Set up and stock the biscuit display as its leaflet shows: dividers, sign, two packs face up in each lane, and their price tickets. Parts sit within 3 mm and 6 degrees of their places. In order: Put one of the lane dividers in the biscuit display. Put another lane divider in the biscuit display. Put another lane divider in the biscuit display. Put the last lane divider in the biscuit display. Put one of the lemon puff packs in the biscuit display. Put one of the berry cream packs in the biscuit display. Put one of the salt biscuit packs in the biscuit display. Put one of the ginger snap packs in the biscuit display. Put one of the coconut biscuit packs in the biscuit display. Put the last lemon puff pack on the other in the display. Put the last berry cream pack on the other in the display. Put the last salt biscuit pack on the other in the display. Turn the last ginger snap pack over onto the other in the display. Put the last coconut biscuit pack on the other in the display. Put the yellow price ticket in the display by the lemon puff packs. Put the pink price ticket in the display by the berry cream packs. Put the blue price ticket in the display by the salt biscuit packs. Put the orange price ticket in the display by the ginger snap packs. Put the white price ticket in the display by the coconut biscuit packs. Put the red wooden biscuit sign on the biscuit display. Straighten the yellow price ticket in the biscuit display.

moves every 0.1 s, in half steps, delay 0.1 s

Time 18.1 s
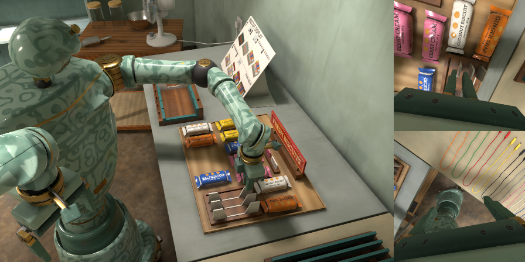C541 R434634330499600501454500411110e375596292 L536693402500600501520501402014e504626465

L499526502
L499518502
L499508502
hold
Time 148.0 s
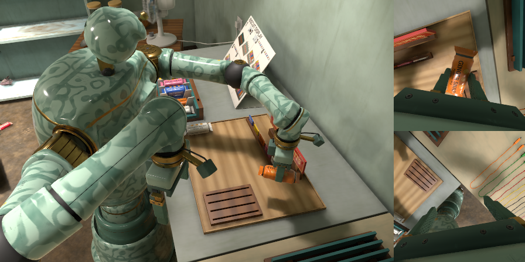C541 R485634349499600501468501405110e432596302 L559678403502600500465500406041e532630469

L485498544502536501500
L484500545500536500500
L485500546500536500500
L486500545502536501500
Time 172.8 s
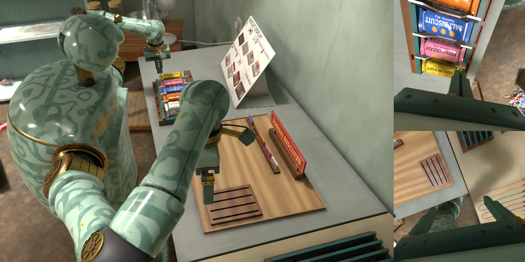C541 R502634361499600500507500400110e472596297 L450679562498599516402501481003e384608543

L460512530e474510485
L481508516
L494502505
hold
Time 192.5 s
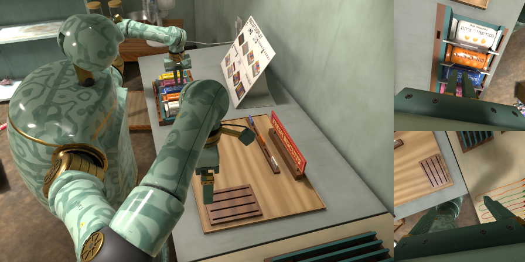C541 R502634361499600500507500400110e472596297 L479681535500600501402500481012e407621554

L594508448500500497500
L593506449
L593506449500500497500e605524486
L594506448
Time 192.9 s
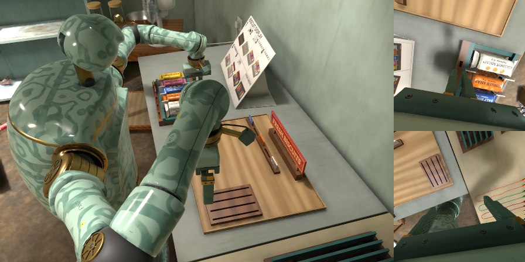C541 R502634361499600500507500400110e472596297 L500683524501600500402501481012e431629555

L593504449
L592506451501500496500
L593506449
L592506451
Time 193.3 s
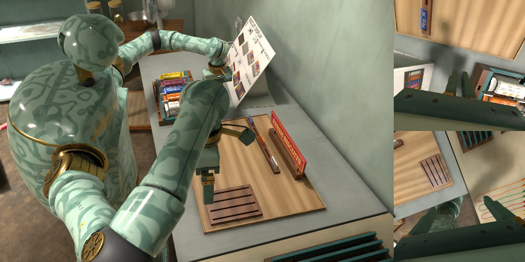C541 R502634361499600500507500400110e472596297 L520685513502600500402502481012e453633548

L593506452
L593508452501500496500
L589512454
L582516457
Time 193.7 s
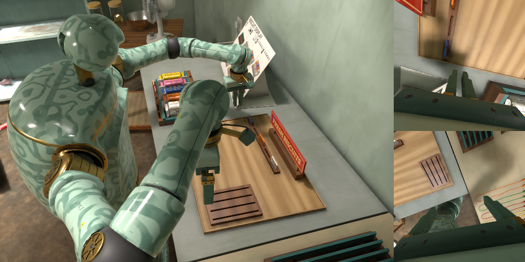C541 R502634361499600500507500400110e472596297 L540687502502600501402503481012e472636536

L561522468
L539526482
L519520494
hold
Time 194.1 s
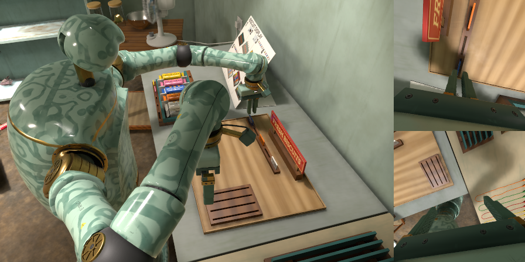C541 R502634361499600500507500400110e472596297 L552692495503600501402503481012e483639523

L499500504500500497500
hold
L499500502501500498503
L499510502
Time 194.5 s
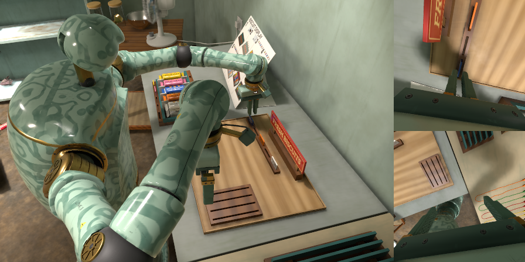C541 R502634361499600500507500400110e472596297 L552692496504600500402504481012e483639523

L497526500
L497534500501500498500
L499534502
L499526502
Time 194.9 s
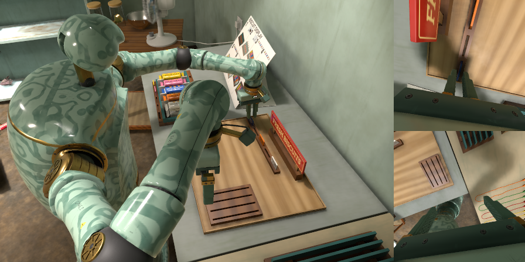C541 R502634361499600500507500400110e472596297 L552698496505600501402505481015e483642523

L500518500
L498508499
hold
L499500502
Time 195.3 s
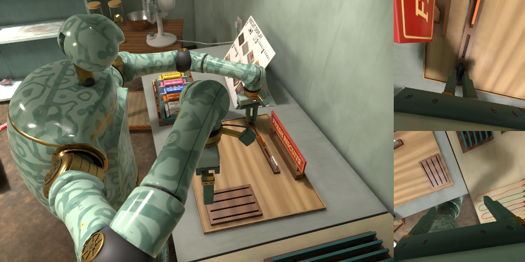C541 R502634361499600500507500400110e472596297 L552701496505600502402505481015e483644523

hold
L500498500500500500485
hold
hold
hold
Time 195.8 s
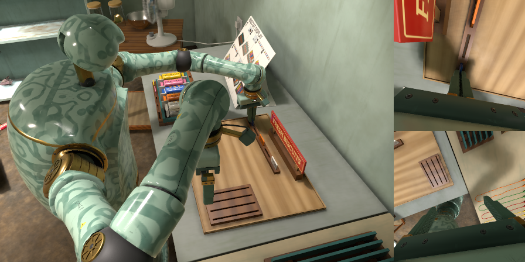C541 R502634361499600500507500400110e472596297 L552701496505600502402505481003e483644523

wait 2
L497470500
L497438500
L488414503502500501500
L470406510503500502500
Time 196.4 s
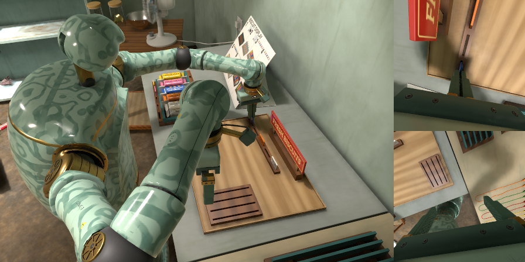C541 R502634361499600500507500400110e472596297 L552695496505600502402506481003e483641524

L442422524505500504500
L415450534505500506500
L398474539505502506500
L393490540507502508500
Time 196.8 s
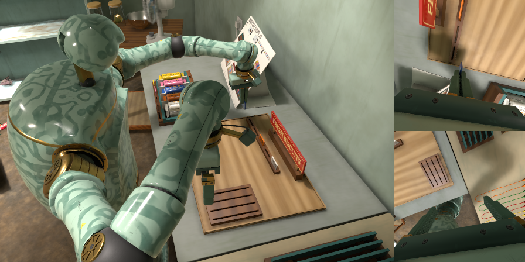C541 R502634361499600500507500400110e472596297 L541679500504600505402505481003e476632533

L391498539507500508500
L390500540506500505500
L396502539506502505500
L402502537505500506500
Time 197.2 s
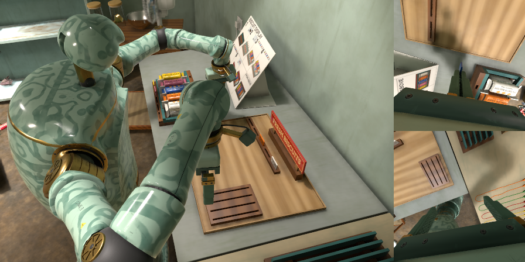C541 R502634361499600500507501400110e472596297 L518678509502599510402504482003e458629546

L421502529504500505500
L444500518
L470500510500500503500
hold
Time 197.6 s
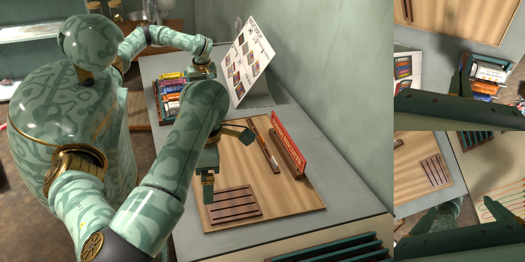C541 R502634361499600500507500400110e472596297 L501678515500599513402502483003e444628552

hold
hold
hold
B494504501
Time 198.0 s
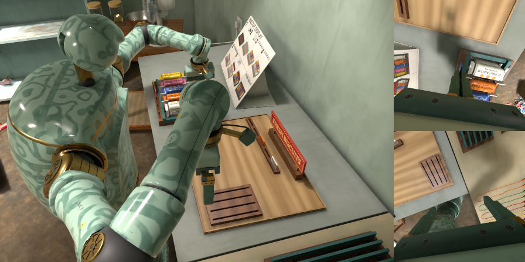C541 R502634361499600500507500400110e472596297 L500678516499599513402501483003e443628552

B483510503
L493498502 B473516504
B466520505
B463522505
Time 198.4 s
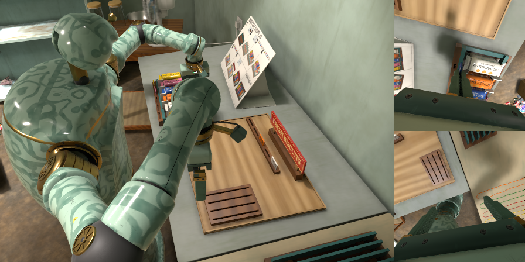C541 R496634365499600500508501400110e466596301 L492678520499599513402501482003e435628556

B465521505
B471517505
B481511503
B492505501
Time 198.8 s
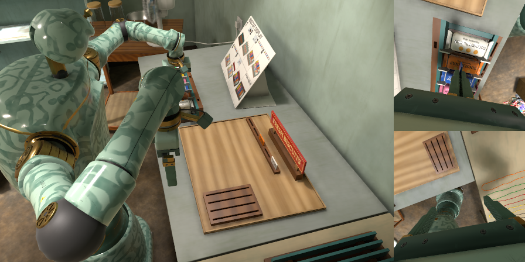C541 R481634375499600500509500400110e452596310 L475678529499599513402501480003e417628564

hold
hold
hold
L493498502
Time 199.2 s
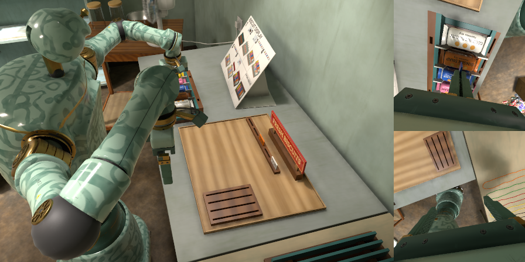C541 R480634375499600500510500400110e450596311 L473678530498599513402501480003e415628565

L477496508502500501500
L454494515
L429492525504500501500
L414490531506502502500
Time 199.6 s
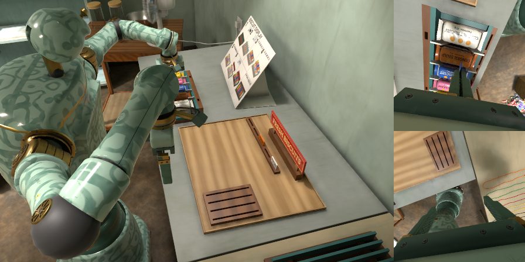C541 R479634376499600500510500400110e450596311 L468677531498599513402501480003e410627566

L414492531
L422498527502500504500
L452516517
L482530507
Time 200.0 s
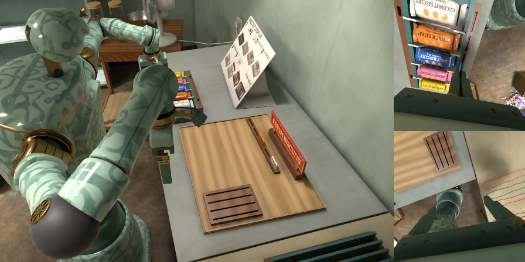C541 R479634376499600500510500400110e450596311 L450676538498599516402501481003e390625567

L496522502
hold
hold
hold
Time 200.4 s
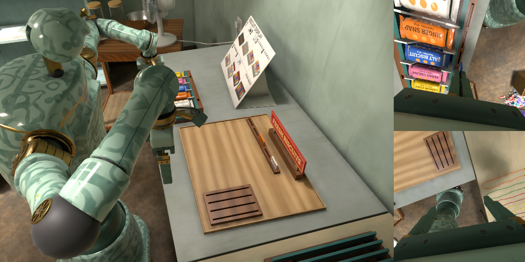C541 R479634376499600500510500400110e450596311 L448680539497599516402500481003e388625567

L500500500
L503510500
L506524499502500501500
L506538499
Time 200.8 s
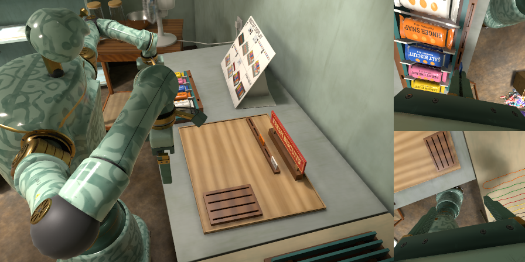C541 R479634376499600500510500400110e450596311 L448681538497599516402500481003e388625567

L503546500
L500542500
L498530499501500498500
L498518499
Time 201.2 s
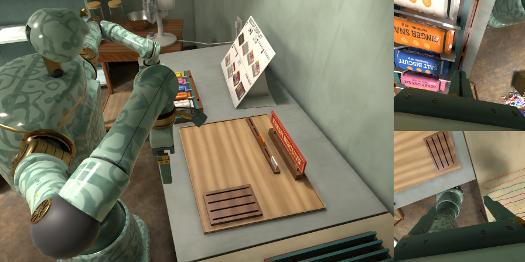C541 R479634376499600500510500400110e450596311 L449690539496598517402499481003e390626567

hold
hold
hold
L500502500
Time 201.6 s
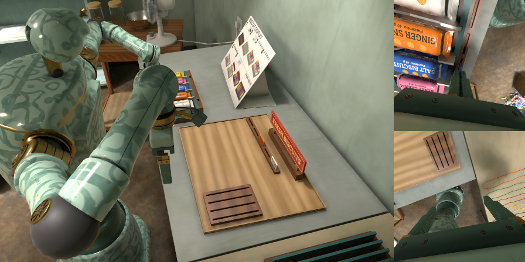C541 R479634376499600500510500400110e450596311 L449693538496598518402500481003e391626567

L500506500
L501510498
L500510500
L498510499
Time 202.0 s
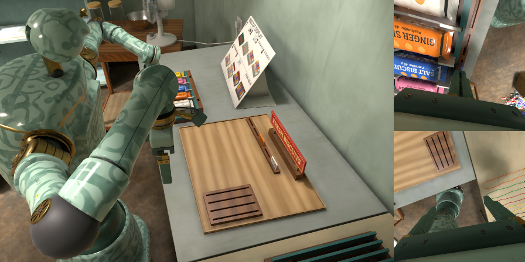C541 R479634376499600500510500400110e450596311 L449694538496598518402500481003e391627567

L498510499
L500508497498500499500
L501506496496500499500
L501504496491500498500
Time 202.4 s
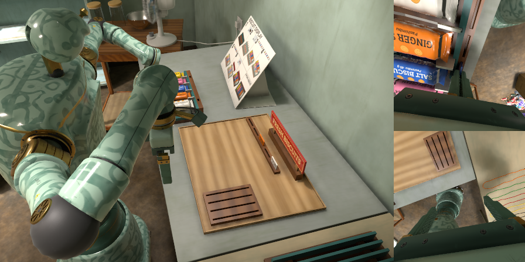C541 R479634376499600500510500400110e450596311 L449696538497599517402500481003e392627567

L500504500487500498500
L499506502482500497500
L499508502485500496500
L499508502488500496500
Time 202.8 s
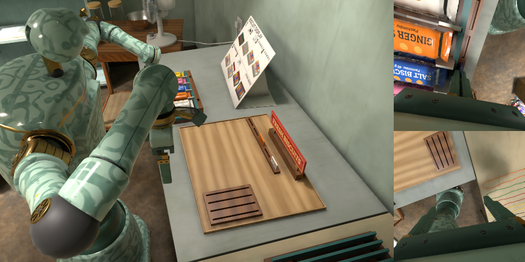C541 R479634376499600500510500400110e450596311 L449698538498600506402499481003e388626567

L499506502490500497500
L499504502
hold
R500500500
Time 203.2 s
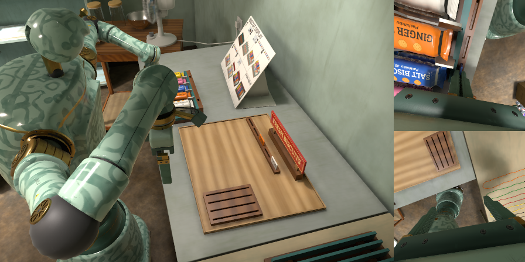C541 R479634375499600500510500400110e450596311 L449699538500600501402500481003e385625567

hold
L500500500
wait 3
L500500500500500500510
L500500500500500500509
hold
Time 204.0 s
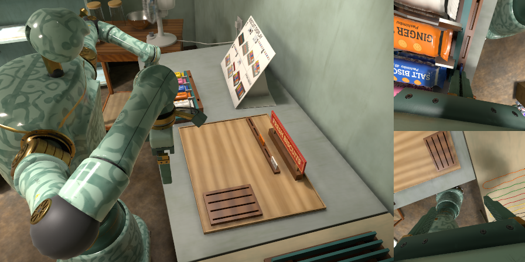C541 R479634376499600500510500400110e450596311 L449699538499600501402500481013e385625567

hold
hold
hold
L500498500
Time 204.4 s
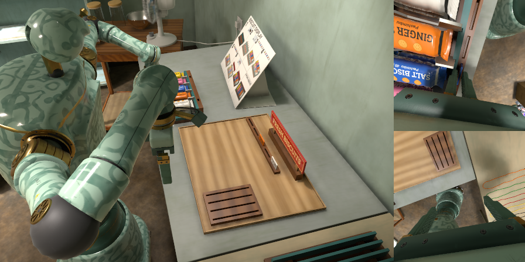C541 R479634376499600500510500400110e450596311 L449699538499600501402500481012e385625567

L499478502
L499452502
L505428494
L518414483
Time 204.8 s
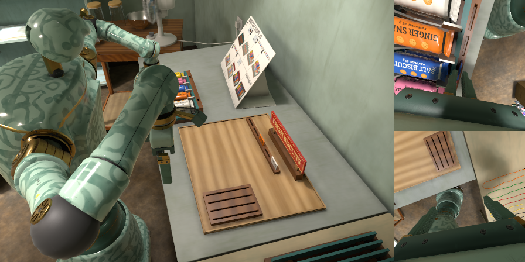C541 R479634376499600500510500400110e450596311 L449692539500600501402500481012e384625567

L539432462
L562460441500500500500
L574482428
L576494425498500499500
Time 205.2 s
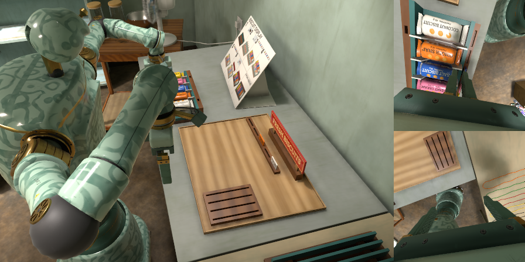C541 R479634376499600500510500400110e450596311 L459679529500600501402500481012e395626568

L575498426
L576498425e614510471
L578498426
L578498426500500497500
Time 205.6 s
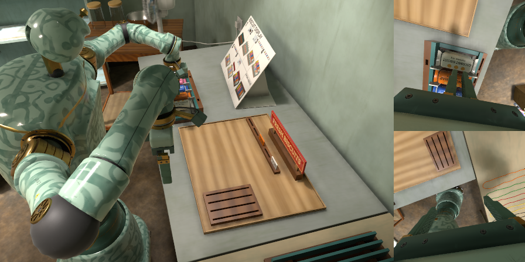C541 R479634376499600500510500400110e450596311 L476679513500600501402501481012e421630563

L576500425
L575500426500500497500
L578500426
L577500427500500497500
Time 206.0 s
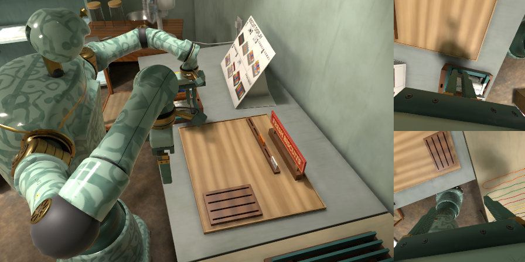C541 R479634376499600500510500400110e450596311 L493679497501600501402501481012e442631552

L574498431
L569498434499500494500
L557500448
L540500463500500497500
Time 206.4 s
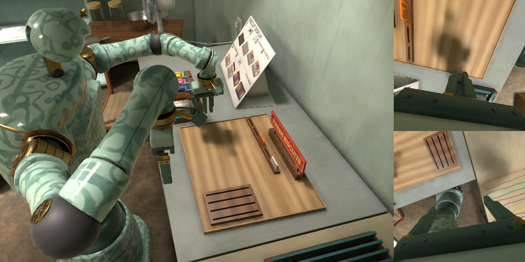C541 R479634375499600500510500400110e450596311 L509679482502600501402502481012e458631537

L523498480
hold
hold
L499500502
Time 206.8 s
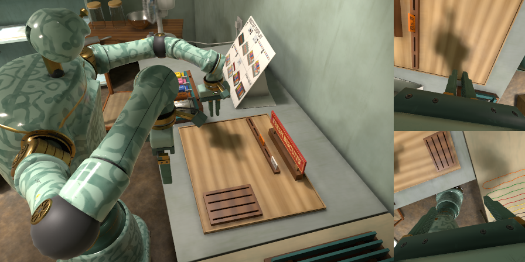C541 R479634376499600500510500400110e450596311 L513679478503600501402503481012e462631530

hold
B502500500
B505501500
B509502500
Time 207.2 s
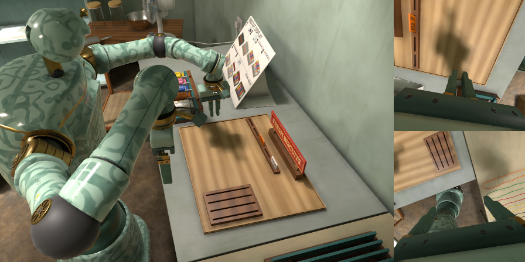C541 R480634376499600500510500400110e451596311 L513679478503600501402503481012e463631530

B513502500
B517502500
B520503500
B521503500
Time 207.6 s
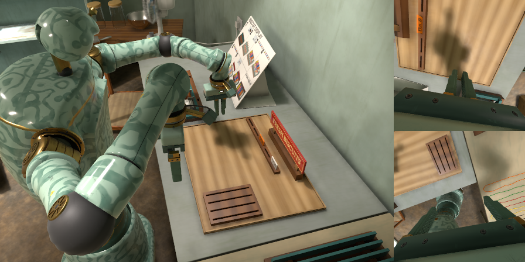C541 R486634377499600500510500400110e456596312 L520679480503600501402503481012e468631532

B522504500
B523504500
B523503500
B521503500
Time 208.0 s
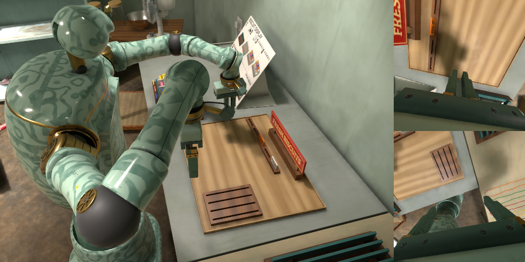C541 R495634380499600500510500400110e465596315 L529679482503600501402503481012e477631534

B518503500
B515502500
B512502500
B508501500
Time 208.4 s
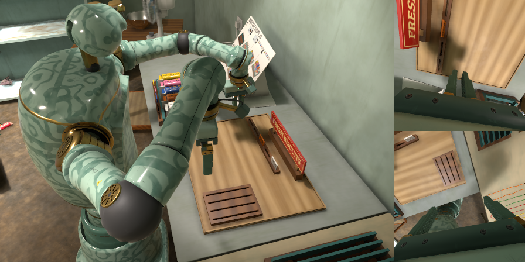C541 R503634382499600500510500400110e473596317 L537679484503600501402503481012e485631536

hold
hold
hold
hold
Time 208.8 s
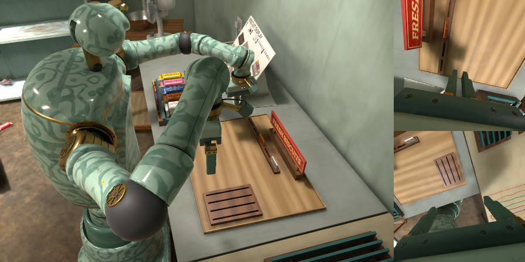C541 R504634382499600500510500400110e475596317 L538679484503600501402503481012e487631537

hold
L518506483
L536514465
L553522450
